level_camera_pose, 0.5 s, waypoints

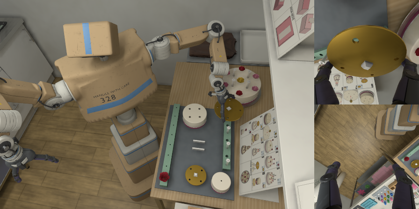R -556 835 329, 0 100 0, 88 0 48, 126, tips 0 -74 146, 0 74 147. L 290 1173 778, 37 91 -20, 47 0 88, 126, tips 0 89 137, 0 -87 138. Base. Camera 1322, -9 81 58, 99 11 0
R361709332500600500588500548126t500500500i500500500 L572793445537591480547500588126t500500500i500500500 B500500500

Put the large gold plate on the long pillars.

L590786470542591495514499599126t500486507i500523509 B500500499
